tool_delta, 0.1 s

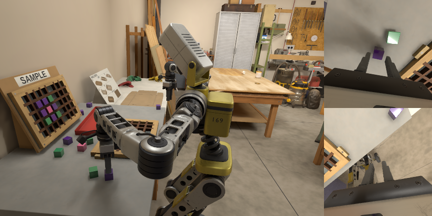R 62 405 1282, 1 100 -1, 48 0 88, 23. L -188 479 641, 0 100 0, -26 0 96, 43. Base. Camera 536, 1 35 94, 100 -3 0

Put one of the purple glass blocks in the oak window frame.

L500500510 B500500500
